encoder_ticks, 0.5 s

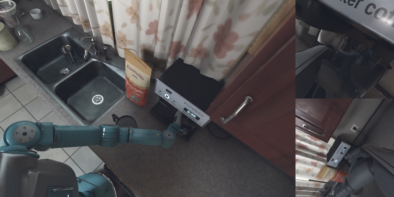R joints 73 35 -32 106 -79 64 -82, 443 -38 1412, -33 94 0, 85 30 -43, 96, tips 15 -12 123, 21 106 124, 4 106 125. L joints 55 11 -27 38 -48 -55 165, 739 394 1052, 94 15 -30, 15 -99 0, 96, tips 15 13 122, 21 -99 125, 4 -98 126. Torso joints 409. Camera 401 65 1842, 10 49 -86, 99 -9 7
2874,2452,1682,3254,1146,2775,1114,96,15,-12,123,21,106,124,4,106,125,2675,2173,1736,2484,1498,1426,3927,96,15,13,122,21,-99,125,4,-98,126,409

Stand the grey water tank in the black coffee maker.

2874,2452,1682,3254,1146,2775,1114,96,15,-12,123,21,106,124,4,106,125,2675,2173,1737,2485,1499,1426,3928,96,16,21,117,21,-106,124,4,-107,125,409
